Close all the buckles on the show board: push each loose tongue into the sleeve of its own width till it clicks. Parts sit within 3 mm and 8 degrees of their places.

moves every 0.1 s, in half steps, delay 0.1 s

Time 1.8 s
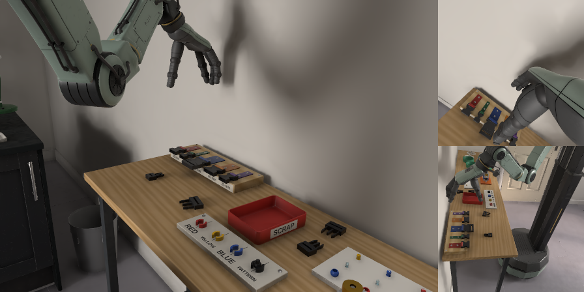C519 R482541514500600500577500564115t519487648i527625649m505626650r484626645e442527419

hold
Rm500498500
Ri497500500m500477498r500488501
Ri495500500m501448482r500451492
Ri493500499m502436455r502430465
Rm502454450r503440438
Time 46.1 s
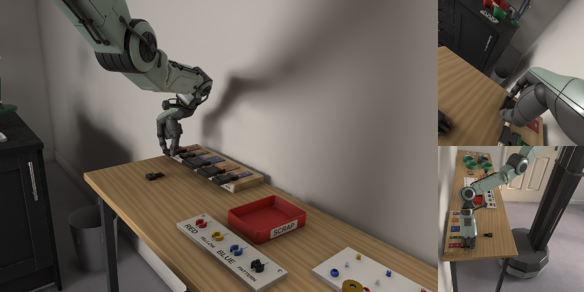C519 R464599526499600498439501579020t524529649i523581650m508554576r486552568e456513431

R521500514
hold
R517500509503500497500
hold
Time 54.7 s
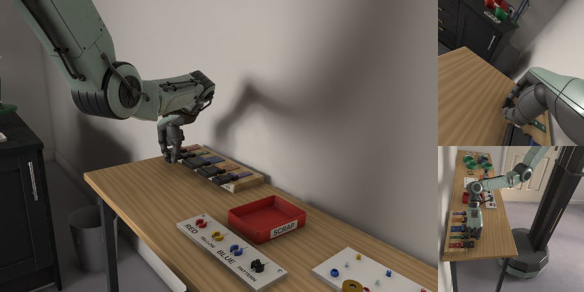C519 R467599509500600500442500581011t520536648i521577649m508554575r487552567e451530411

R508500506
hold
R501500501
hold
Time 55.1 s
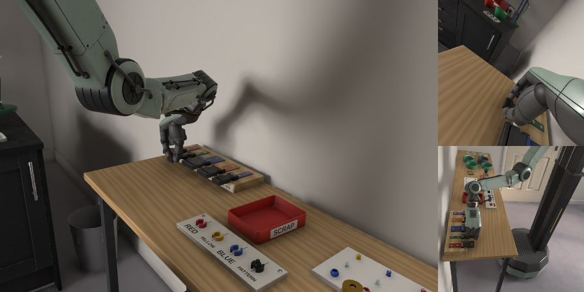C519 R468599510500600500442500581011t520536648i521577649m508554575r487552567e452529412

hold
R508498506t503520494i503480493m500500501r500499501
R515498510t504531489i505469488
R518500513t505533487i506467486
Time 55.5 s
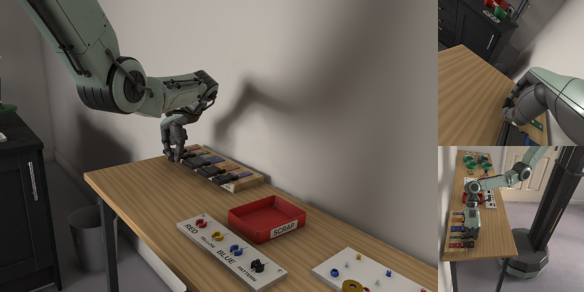C519 R469599510500600500442500581011t520536648i521577649m508554576r487552567e452528413

R517502512t504534487i505467486
R517498512i506467486
R518500511m500500499
R521498514
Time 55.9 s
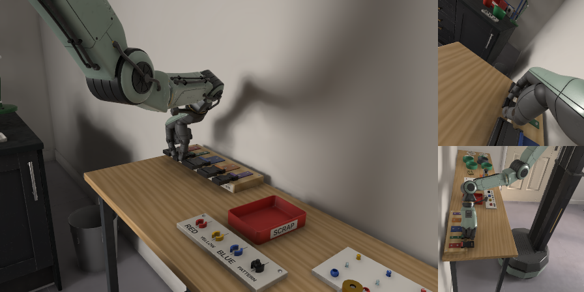C519 R473599513500600500441500581010t522537648i523577649m508554576r487551568e455525417

R522498515
R521498516
hold
R519498512
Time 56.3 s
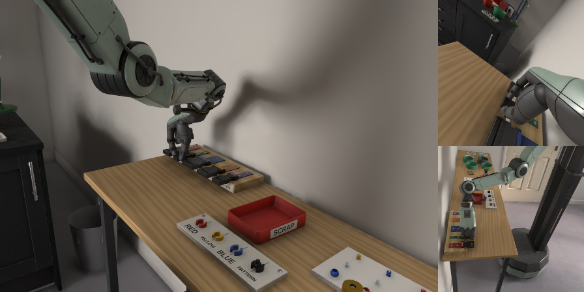C519 R473599514499600499441500581010t525536648i525576649m508554575r487551568e457522420

hold
R515500510
R503498500
R489498491
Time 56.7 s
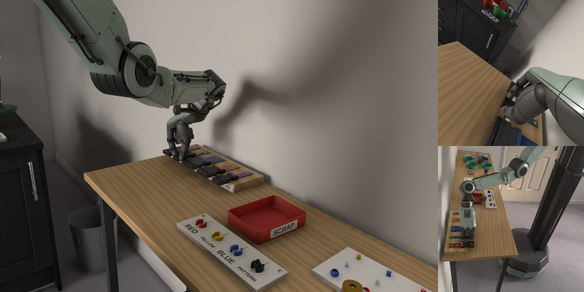C519 R473599514499600499441500581010t524537648i524577649m508554575r487551568e457523419

R490500493
R495500494
hold
R496500496
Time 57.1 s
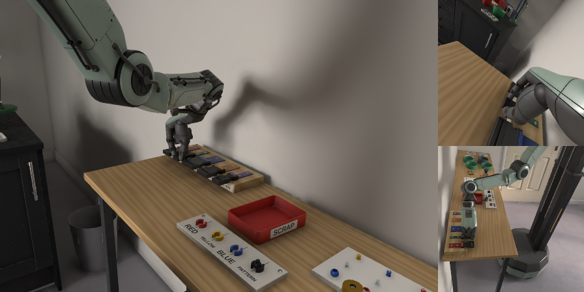C519 R473599513500600501442500581010t521537648i523577649m508554575r487551568e455526416

Rt503526490i502474490
R499500499t501509498i500491498
R501500501t501500500i501500500
R504500502t501500500i502501500
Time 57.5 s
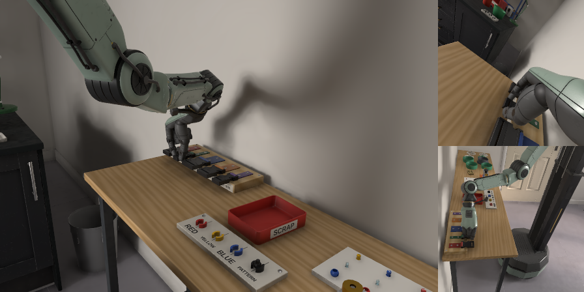C519 R472599513500600500442500581011t520536648i521578650m508554575r487551568e455526416

R504500502t501500500i501501500
hold
R500498500t499498500i500502500
R497490497t499493500i499506500m500499504r500499503
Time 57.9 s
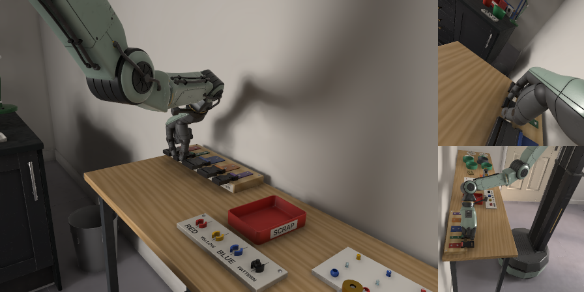C519 R473599513500600500442500581014t521534649i523579650m508554575r487551568e455525417

R493480495t498492500i498507500m500498508r500499506
R482464495t499495500i498504500m500499510r500499506
R469448493t499499500i498500500m500499508r500499507
R452436493i499498500m500500506r500499506
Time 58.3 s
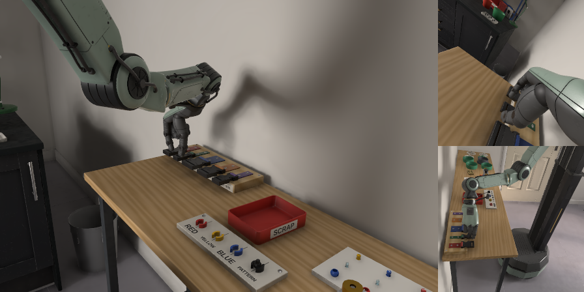C519 R470593512500600500442500581023t520527649i521586650m508552584r487550574e454527415

R437432493m500500503r500499505
R436444496499498501500m500501502
R443458498
R462472500
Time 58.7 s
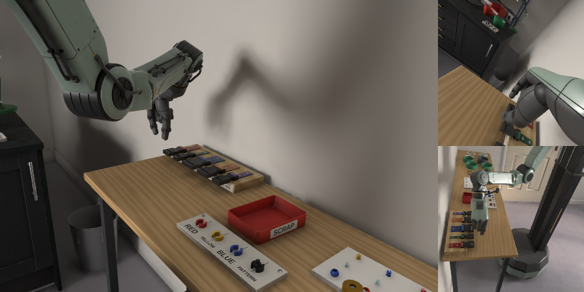C519 R459580511500600501441500581022t519528649i520584650m508552588r487549580e447531411

R477486499
R489494500
hold
hold
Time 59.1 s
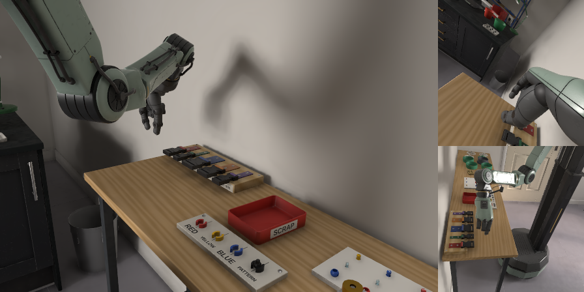C519 R453576511500600500441500581022t519528649i520584650m508553589r487549580e445532410

R501500501
hold
hold
hold
hold
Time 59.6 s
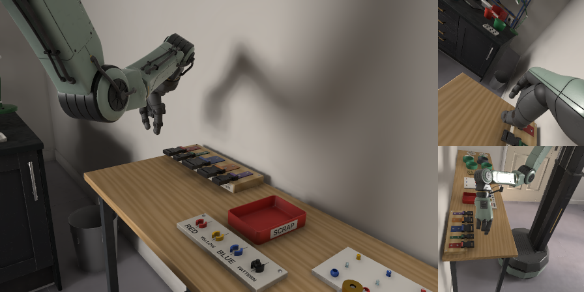C519 R453576511500600500441500581022t519528649i520584650m508553589r487549580e445532410

hold
hold
hold
hold
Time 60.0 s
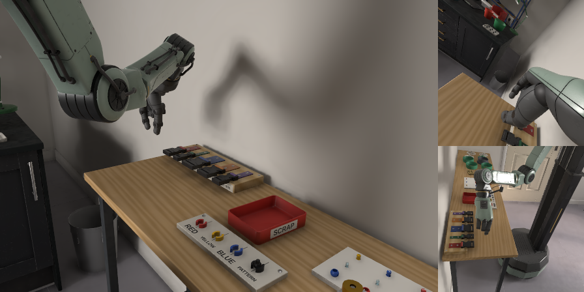C519 R453576511500600500441500581022t519528649i520584650m508553589r487549580e445532410

hold
hold
hold
hold
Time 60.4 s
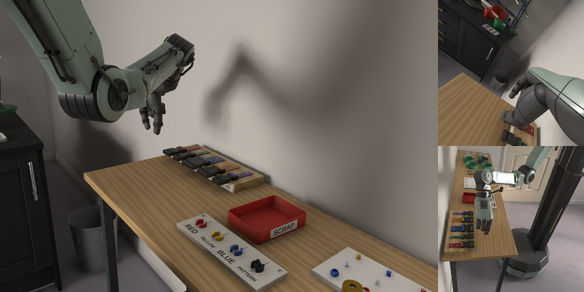C519 R453576511500600500441500581022t519528649i520584650m508553589r487549580e445532410

done
